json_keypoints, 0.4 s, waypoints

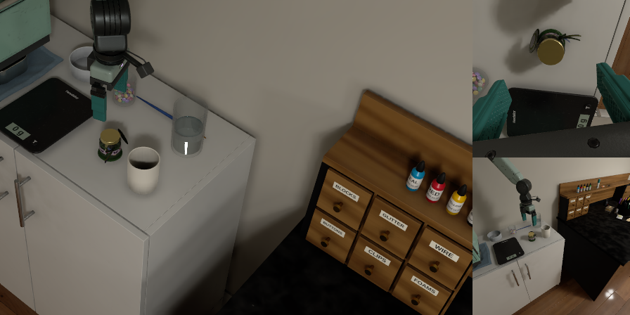R 442 -31 171, 0 0 -100, 31 -95 0, 94. Camera 1257 -911 1277, -33 61 -72, 80 59 13
{"arm": {"points": [442.2, -31.1, 290.8, 424.4, 23.5, 171.0, 459.3, -85.0, 170.6]}}

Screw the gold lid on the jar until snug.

{"done": true}
